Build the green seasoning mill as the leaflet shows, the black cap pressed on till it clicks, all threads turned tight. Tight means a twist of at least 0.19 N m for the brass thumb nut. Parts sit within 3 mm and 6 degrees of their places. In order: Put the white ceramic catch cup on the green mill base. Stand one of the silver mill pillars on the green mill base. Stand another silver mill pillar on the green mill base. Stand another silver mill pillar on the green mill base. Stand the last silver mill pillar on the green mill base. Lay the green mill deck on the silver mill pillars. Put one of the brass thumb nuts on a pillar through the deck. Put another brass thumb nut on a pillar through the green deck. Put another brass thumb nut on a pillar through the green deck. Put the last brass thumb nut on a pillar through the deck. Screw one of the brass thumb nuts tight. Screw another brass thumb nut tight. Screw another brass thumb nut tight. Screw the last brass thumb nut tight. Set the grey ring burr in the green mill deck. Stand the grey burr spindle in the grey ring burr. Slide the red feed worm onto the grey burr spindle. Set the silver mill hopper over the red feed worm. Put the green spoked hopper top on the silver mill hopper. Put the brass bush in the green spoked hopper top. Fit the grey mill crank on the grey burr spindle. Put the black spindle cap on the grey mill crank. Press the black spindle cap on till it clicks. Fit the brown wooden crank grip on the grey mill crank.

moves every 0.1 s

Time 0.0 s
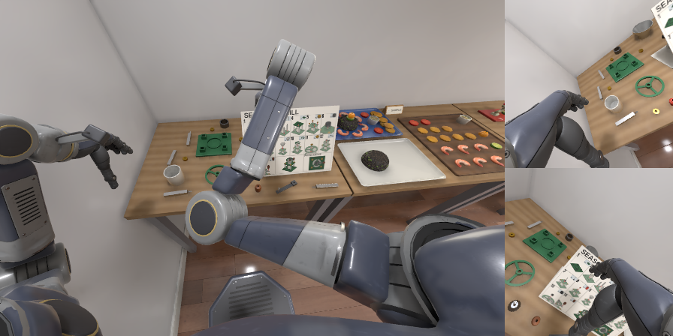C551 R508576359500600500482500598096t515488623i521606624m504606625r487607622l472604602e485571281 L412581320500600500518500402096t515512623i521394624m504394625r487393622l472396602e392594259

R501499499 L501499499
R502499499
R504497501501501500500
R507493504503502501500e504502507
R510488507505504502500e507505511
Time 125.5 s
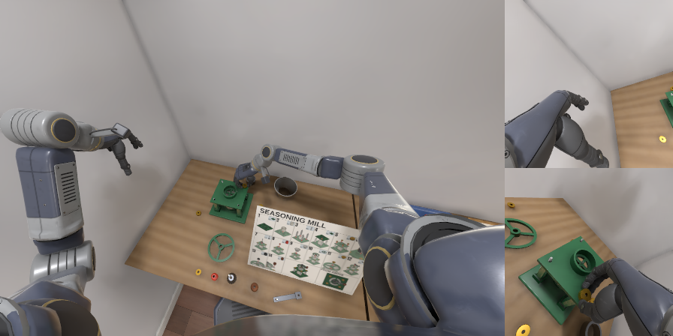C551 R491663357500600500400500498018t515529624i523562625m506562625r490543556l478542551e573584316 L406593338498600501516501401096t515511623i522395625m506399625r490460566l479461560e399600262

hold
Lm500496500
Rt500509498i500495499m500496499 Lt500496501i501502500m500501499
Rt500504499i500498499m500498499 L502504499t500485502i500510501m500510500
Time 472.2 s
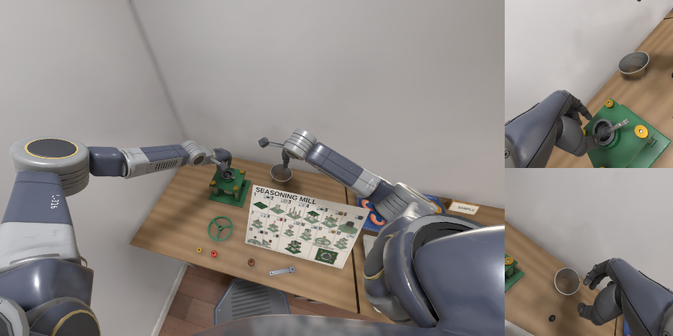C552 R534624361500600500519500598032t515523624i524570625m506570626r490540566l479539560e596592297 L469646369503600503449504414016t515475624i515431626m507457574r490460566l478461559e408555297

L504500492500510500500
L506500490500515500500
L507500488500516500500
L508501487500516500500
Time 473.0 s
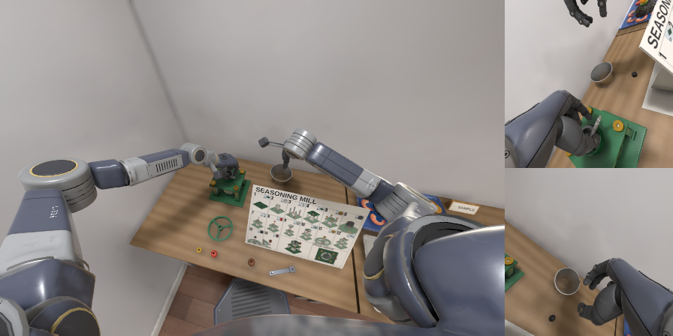C552 R534624361500600500519500598032t515523624i524570625m506570626r490540566l479539560e596592297 L475648361501600501423502436016t515475624i515431626m507457574r490460566l478461559e405565293

L505502492499504501500
L503502494499503500500
L501500496500502500500
hold
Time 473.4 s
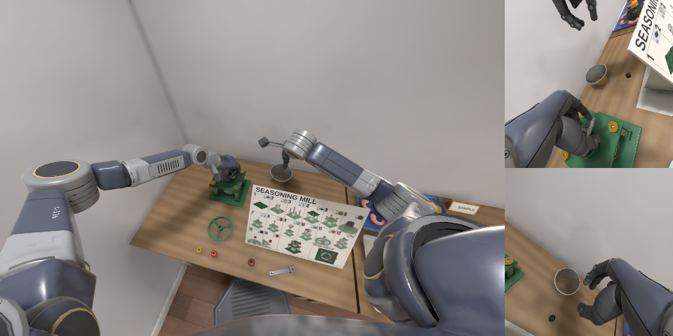C552 R534624361500600500519500598032t515523624i524570625m506570626r490540566l479539560e596592297 L477649359500600500420500440016t515475624i515431626m507457574r490460566l478461559e406567293

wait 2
Lt500495500i500506500
Lt500494500i500507500
Li500507500
Lt500495500i500507500
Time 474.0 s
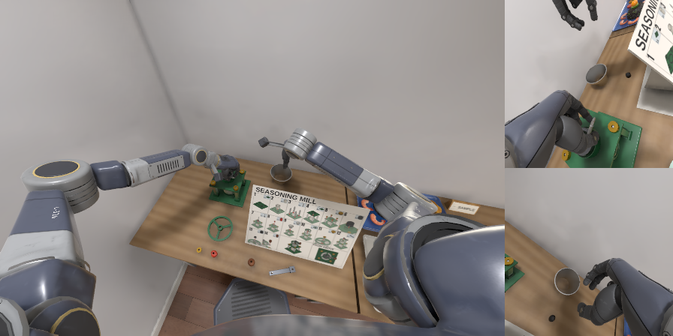C552 R534624361500600500519500598032t515523624i524570625m506570626r490540566l479539560e596592297 L477649359500600500420500440008t515470624i515438626m507457574r490460566l478461559e405566293

Lt500496500i501507500
Lt500496500i501508500
Lt500495500i501508499
Lt500495500
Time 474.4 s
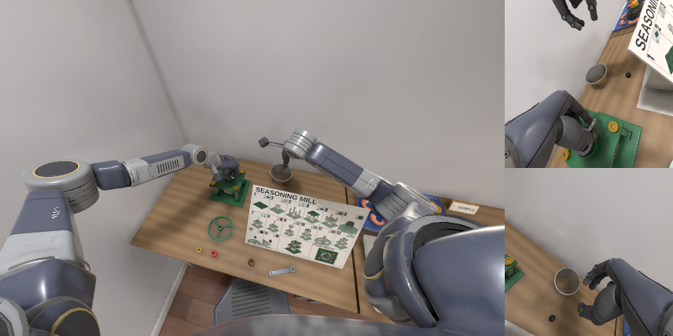C552 R534624361500600500519500598032t515523624i524570625m506570626r490540566l479539560e596592297 L477649359500600500420500440000t515466625i516445626m507457574r490460566l478461559e406566293

Lt500498500
Lt501495498i501507498m500500498r500499499l501500499
Lm500500497r500499498l501500498
L499498500t501494498i502508498m500500497r500500497l501500497
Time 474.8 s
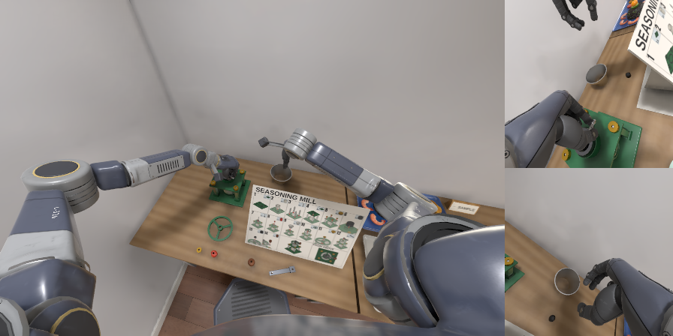C552 R534624361500600500519500598032t515523624i524570625m506570626r490540566l479539560e596592297 L477649359500600500420500440000t515465625i516447626m507456573r490460565l479461559e406566293

L498497502i501507498m500500497r500500497
L496495505
L495493507m500500498r500499498l500499498
L494494508
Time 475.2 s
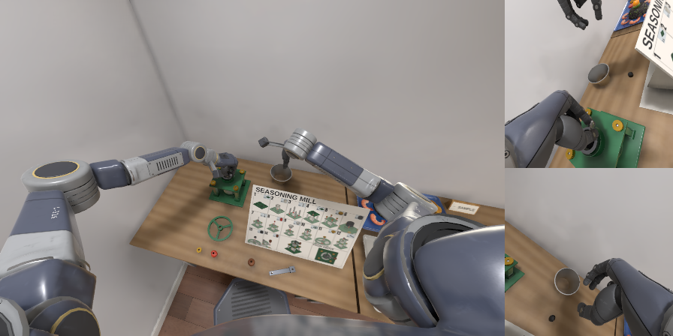C552 R534624361500600500519500598032t515523624i524570625m506570626r490540566l479539560e596592297 L476647361500600500420500440000t515466625i516448626m507456570r490460562l479461556e406567293

L494495508
L493496508
L493496508
L493498507
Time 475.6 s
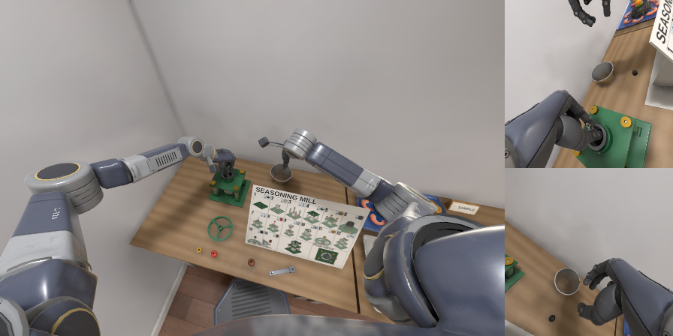C552 R534624361500600500519500598032t515523624i524570625m506570626r490540566l479539560e596592297 L473646365500600500420500440000t515466625i516448626m507456569r490459561l479460555e406568293

L494498507
L494499507e506501504
L495500505
L496500504
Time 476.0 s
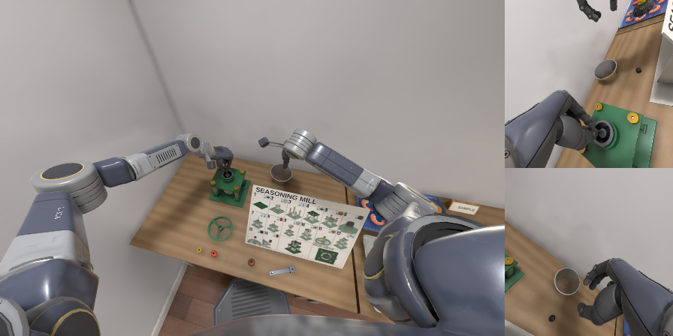C552 R534624361500600500519500598032t515523624i524570625m506570626r490540566l479539560e596592297 L470646369500600500420500440000t515463624i517451625m507456569r490459561l479459555e407569294

L497501502t500496499m500500499
hold
Lt500496499
L499499499
Lt500496499
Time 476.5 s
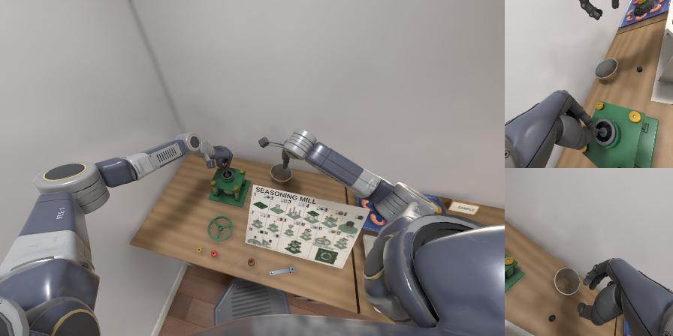C552 R534624361500600500519500598032t515523624i524570625m506570626r490540566l479539560e596592297 L469646370500600500420500440000t515463624i517451625m507456568r490459561l479459555e408569294

hold
hold
hold
L499499499
hold
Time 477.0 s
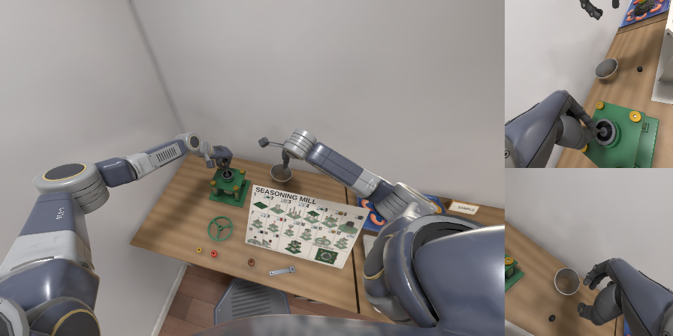C552 R534624361500600500519500598032t515523624i524570625m506570626r490540566l479539560e596592297 L469646370500600500420500440000t515462624i517451625m507456568r490459561l479459555e408569294

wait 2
Lt500497499i500501499m500500501
Lt500503500i499493501m500500503r500500502l500500502
Lt500510500i498481502m500500505r500501504l500502503
Lt500512500i498479501m500500505r500501505
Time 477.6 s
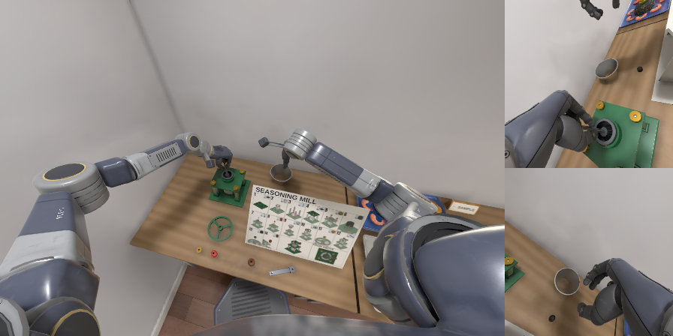C552 R534624361500600500519500598032t515523624i524570625m506570626r490540566l479539560e596592297 L469646370500600500420500440004t515468624i516441627m507457571r490460564l479461557e408569294

Li498482500r500501503l500501503
Lt500505500i500494498m499500503
Li500499499m499499504
hold
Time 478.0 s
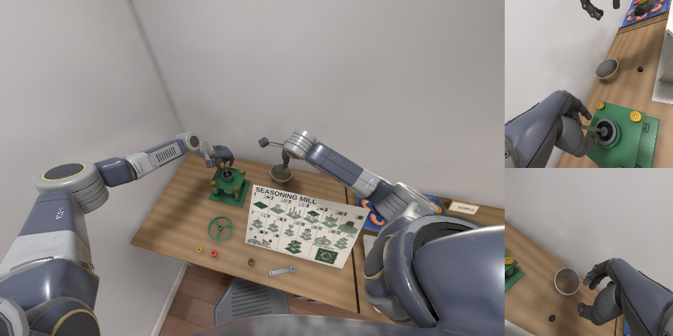C551 R534624361500600500519500598032t515523624i524570625m506570626r490540566l479539560e596592297 L469645370500600501420501440016t515475624i515431625m506457573r490460566l479461559e408569294

hold
Lm500499504
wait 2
L500501498
L500498498
